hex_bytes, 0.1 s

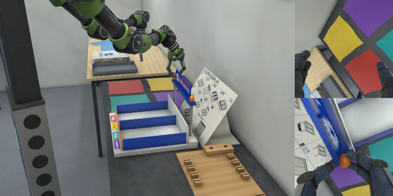R 146 543 1528, 0 100 0, -99 0 13, 11, tips 0 -15 145, 12 13 146, -12 13 146. L -6 501 1876, 34 87 37, -58 50 -64, 126, tips 0 75 145, 12 -74 147, -12 -74 147. Base. Camera 795, -1 41 91, 100 2 0

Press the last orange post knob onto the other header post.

80080180B800800800FF8800800800800800800800800800800800800800800800000800800800800800800800800800800800800
